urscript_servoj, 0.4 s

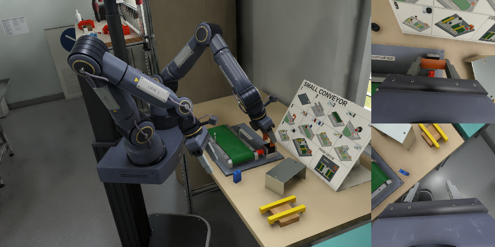R joints -49 -7 -50 141 -64 32 -128, 340 -272 173, 41 -10 -91, -10 -99 6, 66. L joints -29 54 0 90 124 -47 98, 545 24 101, 36 20 -91, 50 -87 0, 57. Torso joints 577. Base. Camera 476 -1103 789, -22 85 -47, 98 19 -11
servoj([-0.8514, -0.1240, -0.8646, 2.4681, -1.1227, 0.5514, -2.2329]) # right
rq_move(103) # right
servoj([-0.4999, 0.9357, -0.0079, 1.5670, 2.1623, -0.8205, 1.7064]) # left
rq_move(122) # left
set_torso([0.577])
set_base([0.000, 0.000, 0.0000])

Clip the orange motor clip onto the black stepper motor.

servoj([-0.4982, 0.9801, -0.0274, 1.5720, 2.1323, -0.7763, 1.7486]) # left
rq_move(145) # left
set_base([0.000, 0.000, 0.0002])
